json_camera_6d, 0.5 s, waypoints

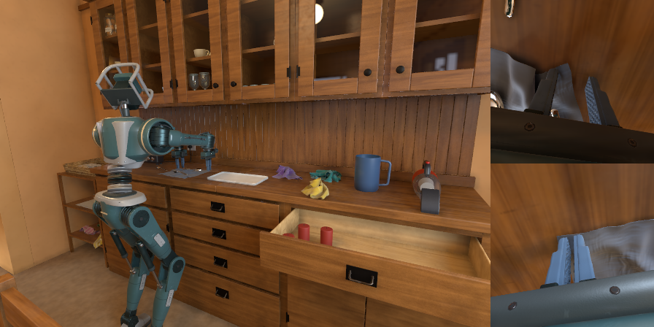R -253 35 1860, 2 98 19, -48 18 -86, 6. L -473 23 1952, 4 98 20, 56 -19 80, 36. Base. Camera 599, -3 -98 -20
{"right": {"position": [-0.253, 0.035, 1.860], "rotation": [0.875, 0.073, -0.479, -0.484, 0.182, -0.856], "gripper": 0.006}, "left": {"position": [-0.473, 0.023, 1.952], "rotation": [-0.826, -0.085, 0.557, 0.563, -0.189, 0.805], "gripper": 0.036}, "base": [0.000, 0.000, 0.000]}

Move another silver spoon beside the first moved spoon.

{"right": {"position": [-0.253, 0.038, 1.860], "rotation": [0.873, 0.074, -0.482, -0.487, 0.182, -0.854], "gripper": 0.008}, "left": {"position": [-0.472, 0.027, 1.952], "rotation": [-0.826, -0.084, 0.557, 0.562, -0.189, 0.805], "gripper": 0.030}, "base": [0.000, 0.000, 0.000]}
